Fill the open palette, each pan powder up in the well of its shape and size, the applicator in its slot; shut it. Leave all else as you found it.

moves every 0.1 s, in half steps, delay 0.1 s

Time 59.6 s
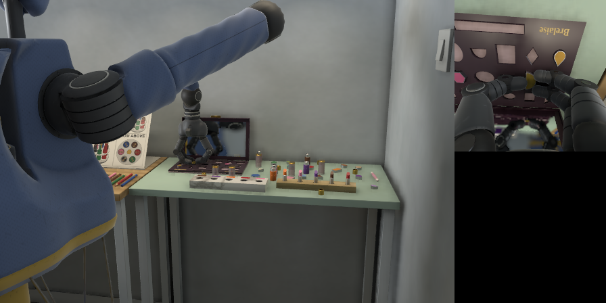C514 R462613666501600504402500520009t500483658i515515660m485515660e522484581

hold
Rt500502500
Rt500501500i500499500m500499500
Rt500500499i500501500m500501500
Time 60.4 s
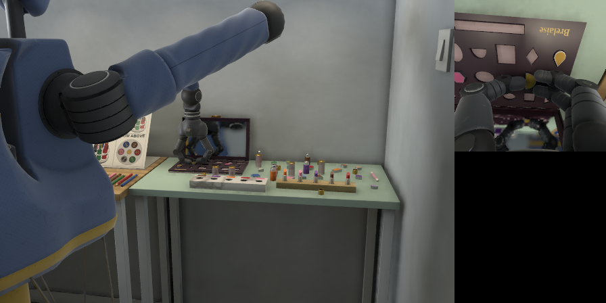C514 R462613666501600504402500519014t500480658i515517659m485517660e522484581

hold
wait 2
R501486498500498500500t500501500i500500501m500499500
R504470498500496500500
R514446492500484500500m500499500
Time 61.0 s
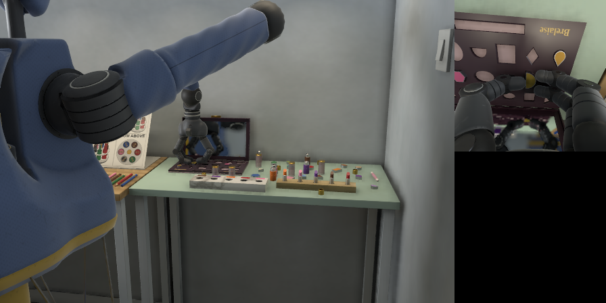C514 R463611666500600504402500518015t500481658i515518660m485518660e522483580

R528432484501470498500m500501500
R545444476499454497500t500500501m500501500e515454455
R560466471499440497500e519464453
R568486469498432499500e524476452
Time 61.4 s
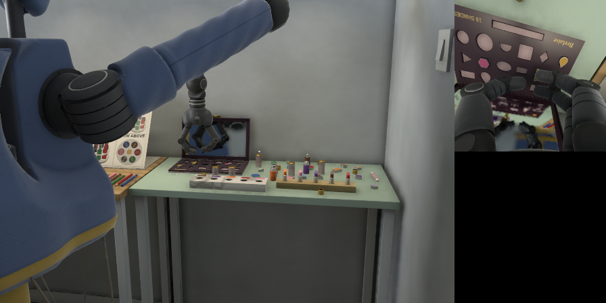C514 R471599662501600504400501491014t500481658i515518661m485518660e526473570

R572496466498430499500
R572496466498430496500
R570498465498428496500
R570496465499428497500
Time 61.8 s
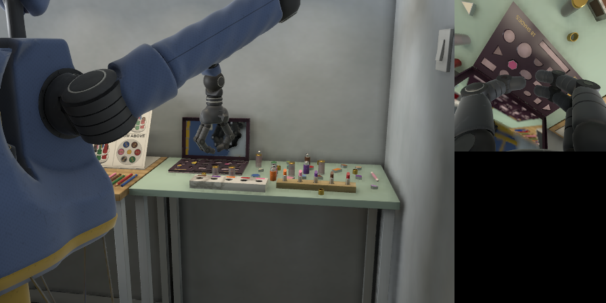C514 R487599655500600503419502442014t500481659i515518661m485518660e531469559

R570498465499428497500e536510452
R572496466499430497500e538520453
R572498466499430497500e541530452
R570498465499428497500e535520453
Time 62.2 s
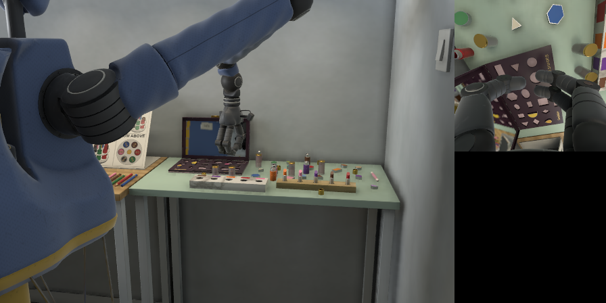C514 R503599648500600502461502408014t500481659i515518661m485518660e540472548

R570498465499428497500e531518456
R569496467499430497500e531524456
R572498466499430497500e525516459
R571496468499428497500
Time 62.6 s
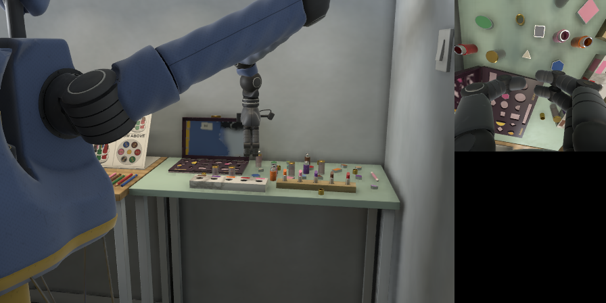C514 R520599641500600502514502401014t500481659i515518661m485518660e546475537

R569496467499428497500e518510462
R570496465499430497500e525524459
R572498466499430497500
R572498466499428497500
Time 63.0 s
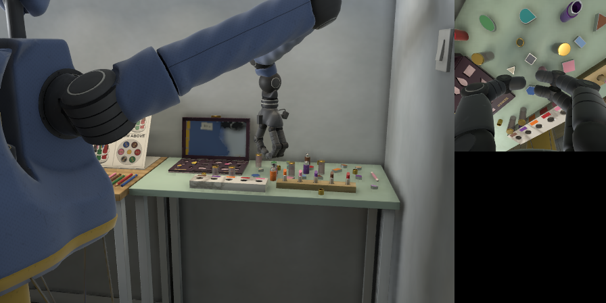C514 R536599633500600501563501422014t500481659i515518661m485518660e550477528

R569496467499428497500
R569496467498430499500e517518468
R566498468498432499500e518524471
R557508471498442499500e510514480
